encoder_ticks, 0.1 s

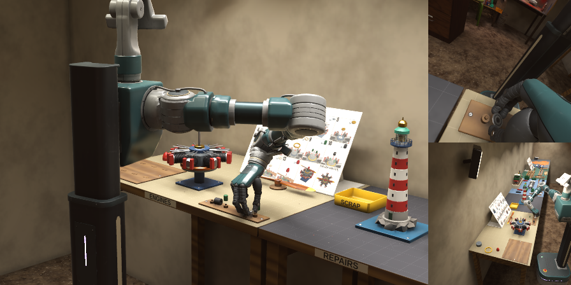R joints 98 74 -125 121 -70 90 69, 253 -290 822, -10 -17 -98, -92 39 3, 17, tips 15 31 124, 23 62 125, 6 63 125, -10 40 59, -21 39 54. Torso joints 638. Base. Camera -1358 -1100 1433, 84 49 -22, 50 -86 0
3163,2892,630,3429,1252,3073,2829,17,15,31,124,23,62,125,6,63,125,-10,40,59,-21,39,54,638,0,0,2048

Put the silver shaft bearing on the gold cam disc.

3179,2902,640,3440,1263,3095,2838,2,16,43,121,22,56,123,6,57,123,-10,40,58,-21,40,52,638,0,0,2048
